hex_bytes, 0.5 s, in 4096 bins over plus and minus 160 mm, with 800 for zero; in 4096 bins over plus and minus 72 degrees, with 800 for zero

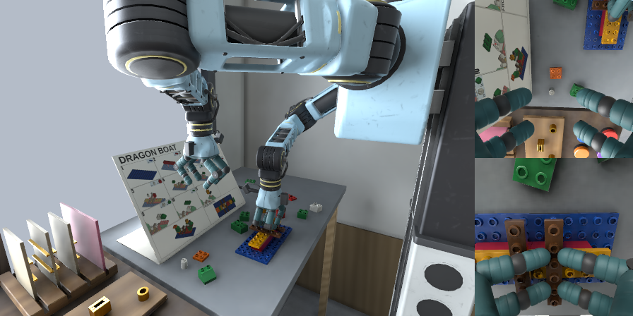R 95 393 646, 2 100 2, 51 -3 86, 5, tips 19 -10 108, 19 11 108, -19 11 108, -19 -11 108. L -90 229 577, 0 100 0, 85 0 -52, 38, tips 19 27 112, 19 -27 112, -19 -27 112, -19 27 112. Base. Camera 421, 0 26 97, 100 0 0

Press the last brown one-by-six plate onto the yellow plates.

7FE7FE7DA800800800E8F8007A081B800880837800880834800783830800800800800800800A3680080980C8007FC80D8007F680C80080A80C800800800
